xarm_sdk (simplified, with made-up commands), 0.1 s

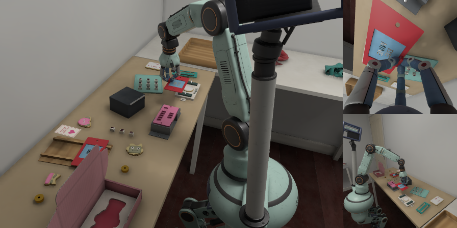R 336 -332 966, -1 -17 -99, 100 1 -1, 2, tips 0 -10 146, 5 7 143, -6 7 143. Base. Camera 16 793 1595, 21 -79 -58, -95 -30 7
arm.set_servo_cartesian([336.0, -332.0, 966.2, -179.2, 9.7, 90.4])
arm.set_gripper_position(14)
arm.move_thumb(0.0, -9.9, 145.5)
arm.move_index(5.0, 6.9, 143.4)
arm.move_middle(-5.5, 7.1, 142.9)
base.move(0.0, 0.0, 0.0)

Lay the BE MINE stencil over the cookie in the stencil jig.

arm.set_servo_cartesian([320.5, -388.6, 954.7, -179.1, 10.2, 90.0])
arm.set_gripper_position(127)
arm.move_thumb(0.0, 15.1, 128.6)
arm.move_index(-18.0, -11.1, 121.4)
arm.move_middle(17.4, -9.9, 121.9)
base.move(-0.1, -0.2, 0.0)
